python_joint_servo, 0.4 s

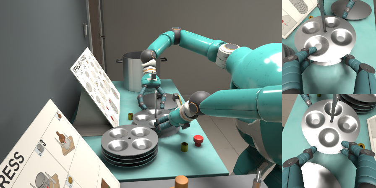R joints 111 88 -89 115 -55 48 -143, 474 -155 926, 6 60 -80, 100 -1 7, 64, tips 0 -41 145, 12 40 147, -12 40 146. L joints -63 146 84 115 -74 25 -110, 459 10 914, 17 -71 -68, -98 -17 -7, 63, tips 0 41 145, 12 -40 147, -12 -40 146. Torso joints 401. Base. Camera 725 766 1356, -20 -91 -36, -98 22 -2
right.servo_j([1.938, 1.532, -1.546, 2.012, -0.957, 0.844, -2.493])
right.gripper.move(0.064)
right.move_thumb(0.000, -0.041, 0.145)
right.move_index(0.012, 0.040, 0.147)
right.move_middle(-0.012, 0.040, 0.146)
left.servo_j([-1.108, 2.557, 1.464, 2.007, -1.284, 0.428, -1.916])
left.gripper.move(0.063)
left.move_thumb(0.000, 0.041, 0.145)
left.move_index(0.012, -0.040, 0.147)
left.move_middle(-0.012, -0.040, 0.146)
torso.move(0.401)
base.move(0.000, 0.000, 0.000)

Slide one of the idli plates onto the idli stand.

right.servo_j([1.866, 1.568, -1.517, 2.005, -0.866, 0.787, -2.628])
right.move_thumb(0.000, -0.041, 0.146)
right.move_middle(-0.012, 0.039, 0.147)
left.servo_j([-0.985, 2.538, 1.388, 2.021, -1.271, 0.491, -1.898])
left.move_thumb(0.000, 0.040, 0.145)
left.move_middle(-0.012, -0.039, 0.147)
